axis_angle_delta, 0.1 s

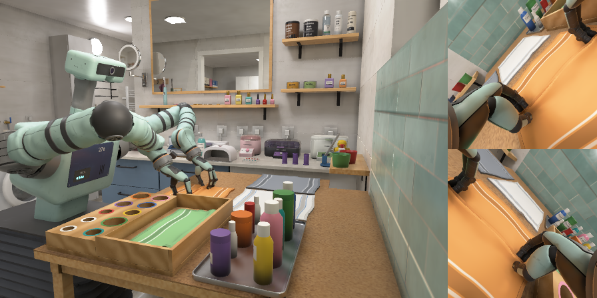R 435 55 13, 1 0 -100, 100 -7 1, 8, tips 14 33 102, 17 53 104, 4 54 104. L 447 233 13, 2 0 -100, -100 7 -1, 9, tips 14 -32 102, 18 -53 104, 4 -55 104. Base. Camera 886 -804 307, -33 93 -14, 94 33 0

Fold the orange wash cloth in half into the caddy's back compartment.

right position: -0.1 0.0 -0.2; rotation: -0.43 0.86 0.26 0.3; gripper: 2.7; thumb: -0.1 -1.4 0.3; index: 0.0 0.7 0.1; middle: 0.0 0.4 0.1
left position: -0.1 0.0 -0.2; rotation: 0.01 1.00 0.00 0.2; gripper: 2.7; thumb: -0.1 1.4 0.3; index: 0.0 -0.7 0.1; middle: 0.0 -0.4 0.1
base: 0.0 0.0 0.0
